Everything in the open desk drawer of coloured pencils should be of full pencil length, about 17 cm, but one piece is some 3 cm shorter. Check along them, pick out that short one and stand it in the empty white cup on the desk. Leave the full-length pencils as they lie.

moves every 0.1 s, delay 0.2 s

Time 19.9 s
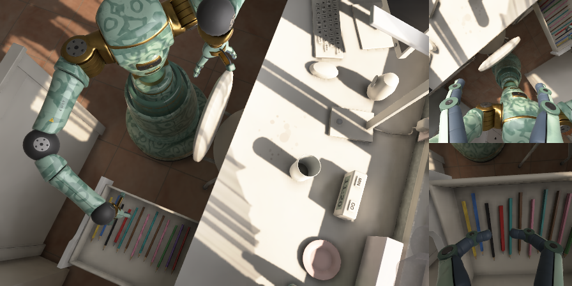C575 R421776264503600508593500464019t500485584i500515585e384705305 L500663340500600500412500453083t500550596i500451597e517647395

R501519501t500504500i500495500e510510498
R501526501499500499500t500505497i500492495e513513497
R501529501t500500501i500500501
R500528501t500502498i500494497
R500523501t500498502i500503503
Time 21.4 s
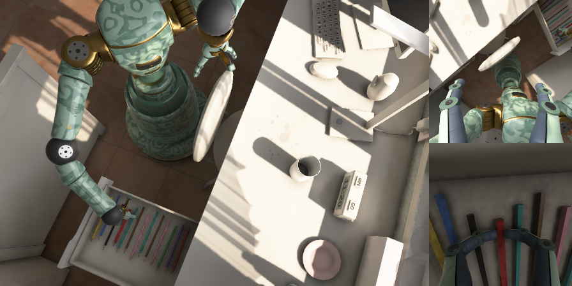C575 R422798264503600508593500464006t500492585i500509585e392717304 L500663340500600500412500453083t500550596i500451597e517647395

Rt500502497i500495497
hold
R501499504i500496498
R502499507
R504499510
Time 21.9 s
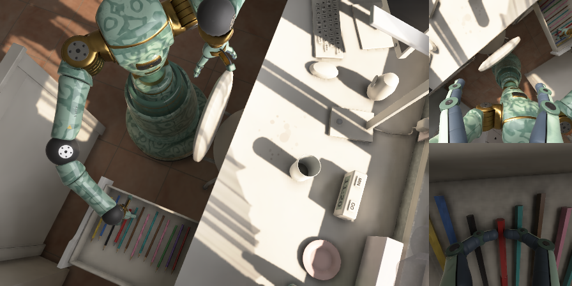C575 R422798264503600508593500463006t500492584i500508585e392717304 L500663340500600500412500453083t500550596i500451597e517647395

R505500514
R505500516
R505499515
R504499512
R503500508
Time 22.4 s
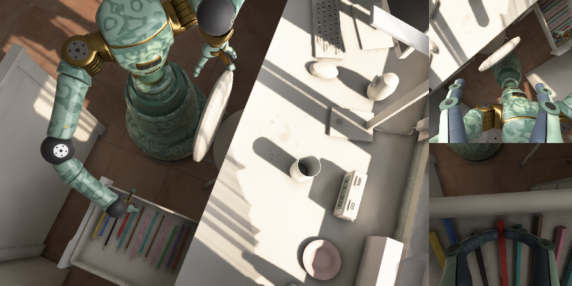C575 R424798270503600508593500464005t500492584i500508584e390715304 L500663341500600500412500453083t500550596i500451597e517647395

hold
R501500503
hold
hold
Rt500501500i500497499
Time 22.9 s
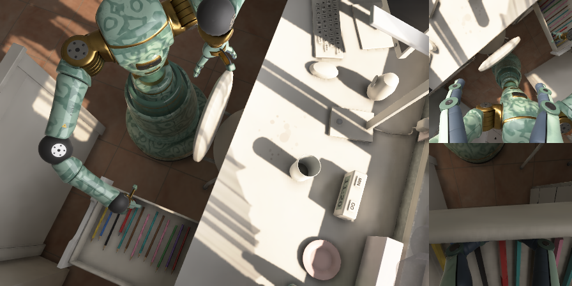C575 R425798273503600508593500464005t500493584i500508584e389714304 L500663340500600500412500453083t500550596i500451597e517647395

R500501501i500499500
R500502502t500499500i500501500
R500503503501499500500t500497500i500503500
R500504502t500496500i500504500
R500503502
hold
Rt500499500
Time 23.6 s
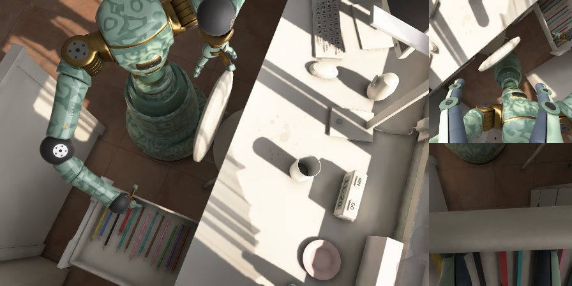C575 R425799274503600509593501464011t500489584i500511584e389715304 L500663340500600500412500453083t500550596i500451597e517647395

Rt500505501i500496501
hold
hold
Rt500499499i500498499
Rt500501498i500494497
Rt500504496i500491494
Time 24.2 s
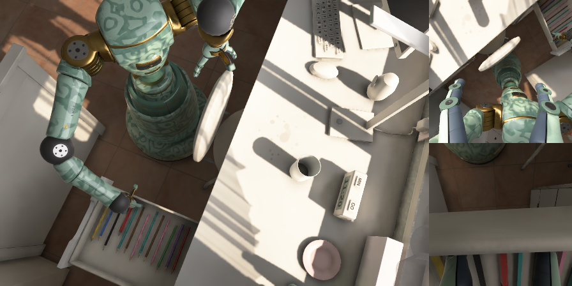C575 R425799274503600509593500464008t500492585i500511585e389715304 L500663341500600500412500453083t500550596i500451597e517647395

R500499501
R500498501t500506497i500492496
R500496501
R500492501i500494498
R500488501t500506496i500493497
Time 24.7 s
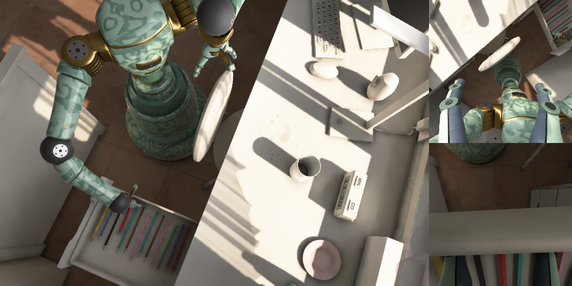C575 R425799274503600509593500464006t500491584i500508583e389715304 L500663340500600500412500453083t500550596i500451597e517647395

R500482501
R500476501
R500472501
R500469501
R500469501
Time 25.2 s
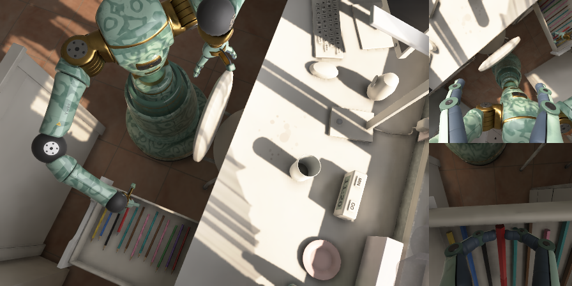C575 R425790274503600509593500464006t500492584i500508583e386711304 L500663340500600500412500453083t500550596i500451597e517647395

R500472502
R500479502
R500486501
R500493500
hold
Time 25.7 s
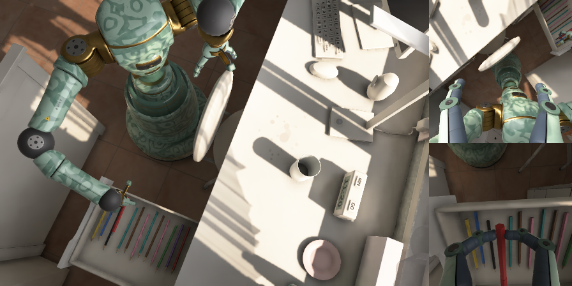C575 R425776274503600509593500464006t500492584i500508583e381704306 L500663340500600500412500453083t500550596i500451597e517647395

R500499501
hold
R500498501t500507495i500492497 L501500501t500496500i500506500
R500493501 L503502499t500488500i500512500
R501486502498499499500 L506505496499500500500t500488500i500512500
R505476503494495497500t500507495i500491496 L511511490497500500500t500490500i500511500
R509467504489491496500 L516516485494501499500t500493500i500511500
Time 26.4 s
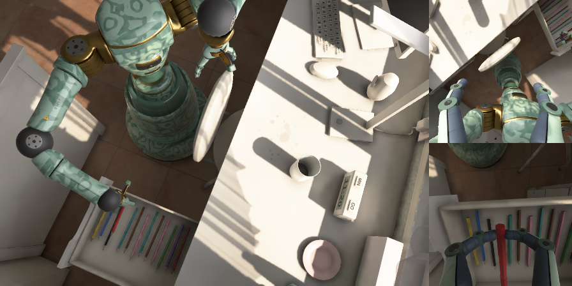C575 R425774274503600509593500464005t500492584i500508584e380703306 L500663340500600500412500453077t500545597i500457597e517647395

R516463505485487494500 L521520482489502498500t500494500i500511500
R523463506482484492500 L523523480486502498500t500495500i500511500
R530465507480482492500e497487503 L523523479484502498500t500495500i500510500e521519500
R535467508479482492500 L522522478483502497500t500494500i500505500
R541470509480482492500 L521522479482502497500t500492500i500504500
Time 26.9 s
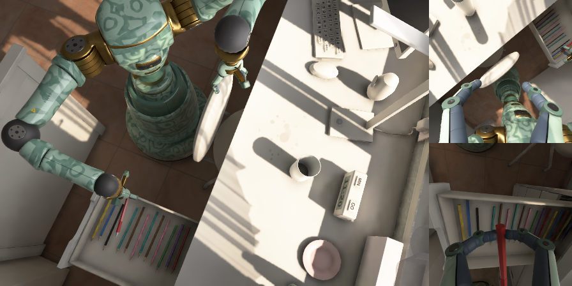C575 R432758275513598488598485485005t500492584i500508584e373697309 L510673331502599485411495455048t500532597i500473597e524652395

R544473510481482491500 L519520481482502497500t500492500
R546476510481483491500 L518519481483502498500t500500499i500506499
R548479510481484492500e525493490 L517518482483502498500t500496499i500512497
R550482510481484493500e531494489 L516517483483502497500i500500499
R550483510482484493500e531496490 L514516484483502497500t500497500i500497500
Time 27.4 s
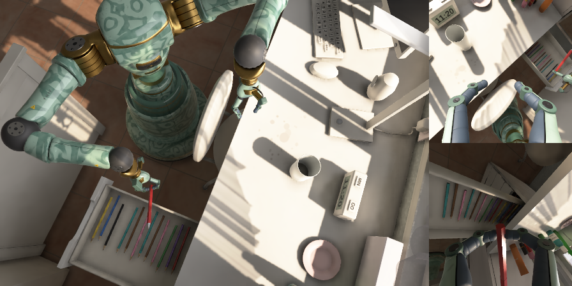C575 R455742279537584461592471526005t500492584i500508584e378692308 L521684318506589454409487462032t500523597i500480597e533662398

R550486510483485492500 L512515484483502497500i500494501
R551487510483485492500 L510513485483502497500
R551489509482485493500 L509512486483502497500
R551490509482485493500 L508511487482502498500
R551492509483485492500 L506509488482502498500
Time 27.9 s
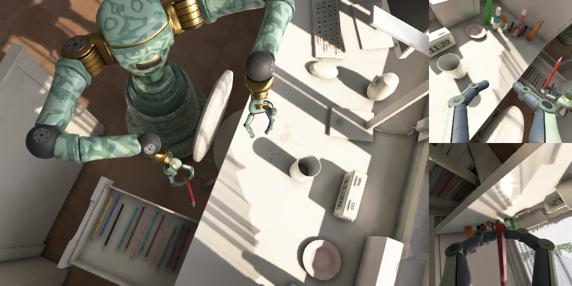C575 R481734284559564452577473558005t500492584i500508584e396691303 L529692309509572431407482469028t500521596i500481596e539671401

R551493510482484492500e538513500 L504508489484502497500e505511500
R551494509481484492500 L503507491486502497500e504510498
R550496509482485493500 L501504493489502498500
R542498508487488495500 L501503495493501499500
R533498506492492496500 L500502496496501499500
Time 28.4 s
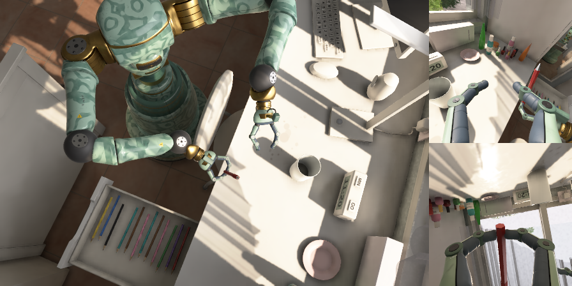C575 R513729290583535456550490586005t500492584i500508584e416698302 L533698302508544410404479481029t500521596i500480596e543679402

R521498504496496498500 L499500497
R512498503498499499500 L498499499499500500500
R505498501
R500499500
hold
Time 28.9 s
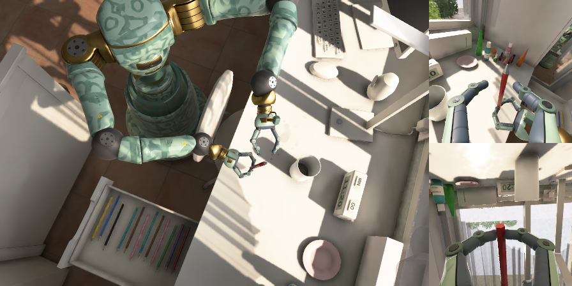C575 R530728293590524463538500593005t500492584i500508584e429703305 L534699299507537407404478484029t500521596i500480596e544681401

hold
hold
hold
R498499500
R497499500 L498498501
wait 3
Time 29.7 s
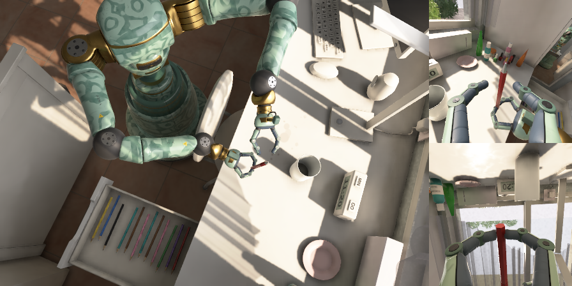C575 R530728293590524463538500593005t500492584i500508584e429704305 L533699299508537407404478484029t500521596i500480596e544681401

L497501495500500498500
L496503490501500497500
L496503487501499497500
L497503488501499498500t500496500i500504500
L498503491
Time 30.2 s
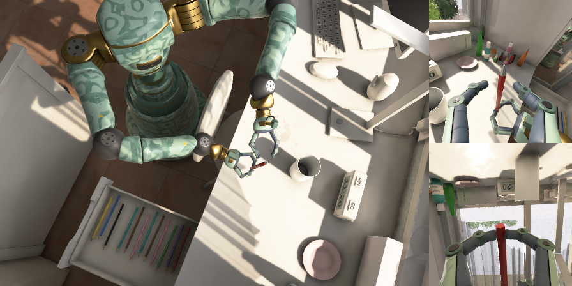C575 R530728293590524463538500593005t500492584i500508584e429704305 L533700296509537408403481483029t500521596i500480596e543681399

L499501495500500499500t500495500i500504500
L498500498t500496500i500504500
Lt500496500i500504500
Lt500496500i500504500
Lt500496500i500504500
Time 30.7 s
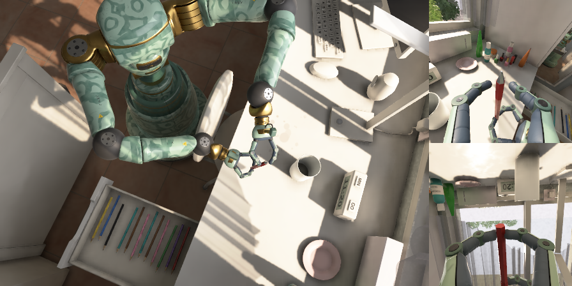C575 R530728293590524463538500593005t500492584i500508584e429704305 L533701293510538408403483483019t500515596i500485596e542681394

Lt500496500i500504500
Lt500496500i500504500
Lt500496500i500504500
Lt500495500i500505500
Lt500496498i500507497
Lt500491495i500515492
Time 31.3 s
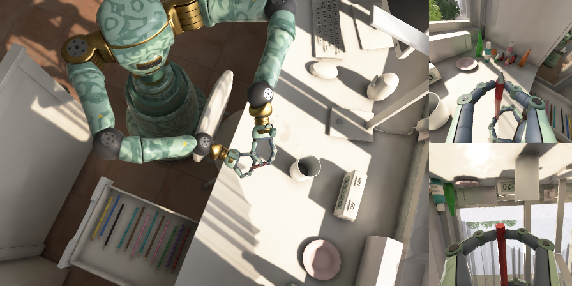C575 R530728293590524463538500593005t500492584i500508584e429704305 L533701293510538408403483482008t500509596i500490597e542681394

Lt500487493i500521488
Li500519489
Lt500487493
hold
Rt500506496i500494498
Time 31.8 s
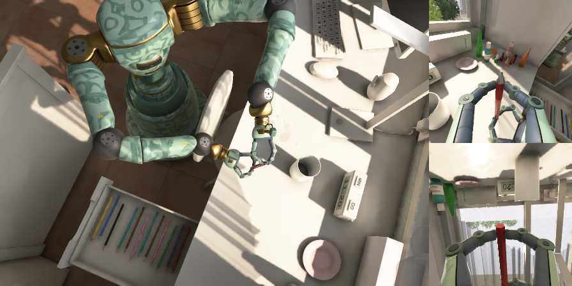C575 R530728293590524463538500593005t500492584i500508584e429704305 L533701293510538408403483483005t500507596i500492596e542681394

Rt500502499i500498500
Rt500499500i500501500
Rt500497500i500503500
Rt500495500i500505500
Rt500485499i500515500
Rt500487500i500512500
Rt500492500i500509500
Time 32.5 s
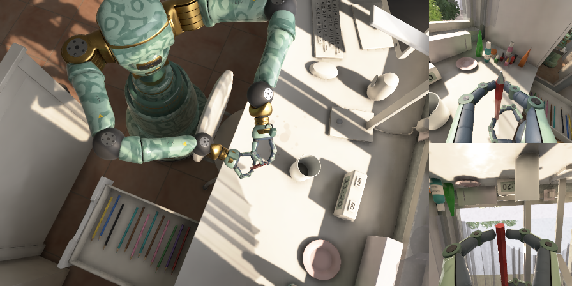C575 R530728293590524463538500593011t500489584i500511584e429704305 L533701293510538408403483482004t500507596i500492596e542681394

hold
hold
hold
hold
hold
hold
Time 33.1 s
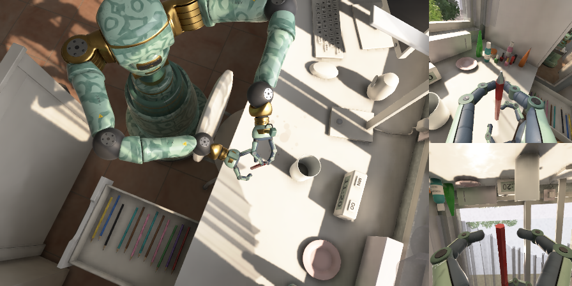C575 R530728293590524463538500593035t500477584i500523584e429704305 L533701293510538408403483482004t500507596i500492596e542681394

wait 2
R498499501
R494498502
R489497503 L500499501
R482494503 L504498500500499500500
R476492503 L511497499501498499500
R473491498 L523497499502494497500
R474491494 L534497500503490496500e497494496
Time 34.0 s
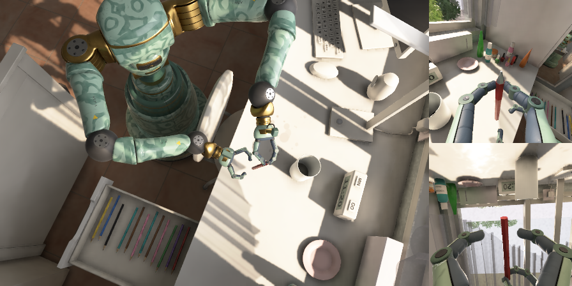C575 R524727294590524463538500593035t500477584i500523584e425703304 L535701292511538408403483481004t500507596i500492596e542681394

R478491490 L540499502504488496500e497494496
R483492489 L542500503504488496500e498498496
R488495491 L543501505504488496500e498499494
R493496495 L542502506504488496500
R496498498 L536503506504488496500
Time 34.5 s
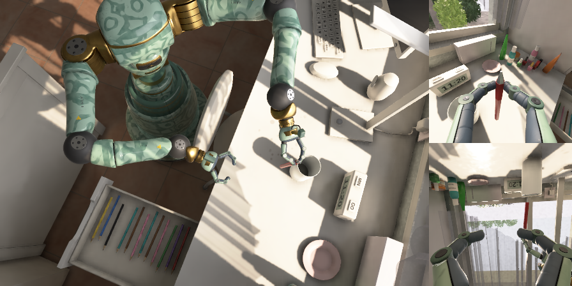C575 R513723289590524463538500593035t500477584i500523584e413699302 L555701293531543415408491462004t500507596i500492596e542679394

L530503505504489496500e500507491
L520502503503493497500e501509492
L512502502501497499500e500505494
L505500502500499499500e500503496
Le499500497
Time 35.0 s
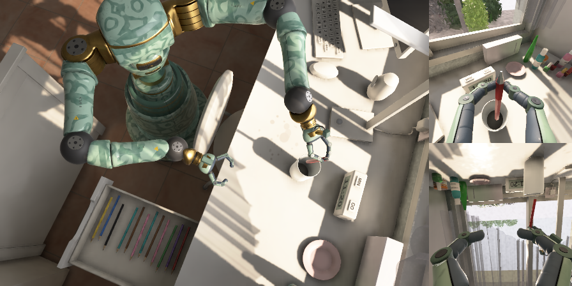C575 R512722288590524463538500593035t500477584i500523584e411699301 L572703296547546425415499447004t500507596i500492596e542681391

hold
hold
L498505500
L497512500
L497522500500499500500
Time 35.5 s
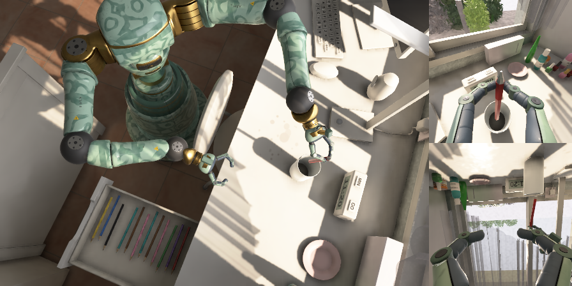C575 R512722288590524463538500593035t500477584i500523584e411699301 L573703296548545425416500446004t500507596i500492596e542681391

L497532501
L498536501
L498536501
L498535501
L498531501
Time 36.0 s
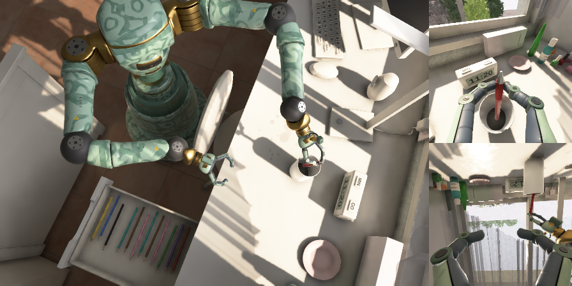C575 R512722288590524463538500593035t500477584i500523584e411699301 L573717296549546425416500445004t500507596i500492596e543687390

L498525500
L499519500
L499513501
L499507501
L498502501
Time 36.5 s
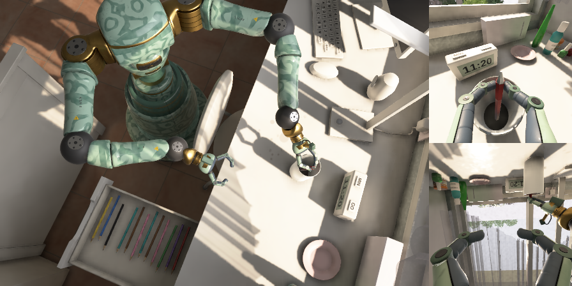C575 R512722288590524463538500593035t500477584i500523584e411699301 L573734296549546425416500445004t500507596i500492596e544696389

L498500501
L499499501
hold
Lt500491496i500515493
L499498501t500497499i500505498
L499498501500501500500t500501500i500499500
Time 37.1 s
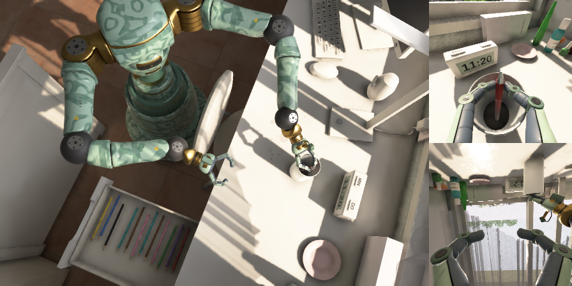C575 R512722288590524463538500593035t500477584i500523584e411699301 L573735296549546425416500445004t500507596i500492596e544697389

Lt500503500i500497500
L499498501t500500499i500500499
L499494502t500501500i500498500
L497488504t500509500i500491500
L494479508t500521501i500479501e501486506
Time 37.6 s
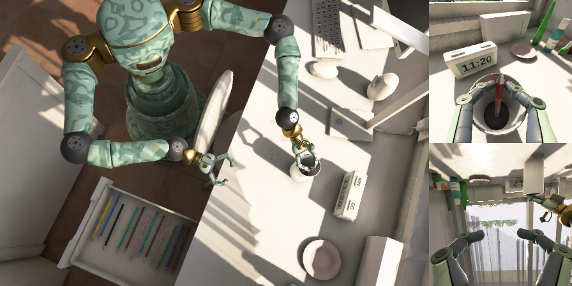C575 R512722288590524463538500593035t500477584i500523584e411699301 L573735296548546425416500446009t500510596i500490596e544697389

L491471514t500520500
L487467521
L484468526
L483473525t500502500
L485480522
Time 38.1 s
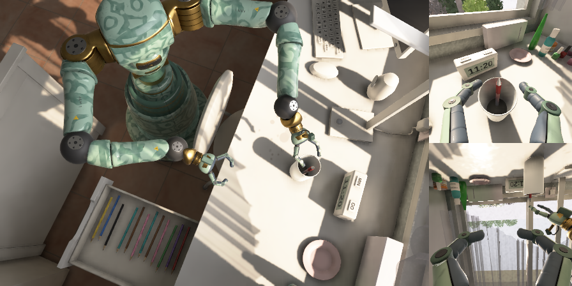C575 R512723288590524463538500593035t500477584i500523584e411699302 L569723301548546425416500446048t500530596i500471597e545690396

L490487515
L494493509
L496497505
hold
hold
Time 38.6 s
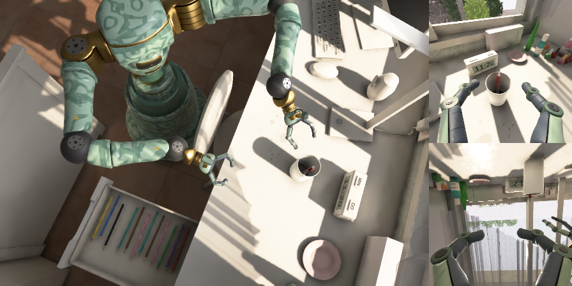C575 R512722288590524463538500593035t500477584i500523584e411699302 L563714311548546425416500446052t500532596i500469597e546688407

hold
hold
hold
hold
hold
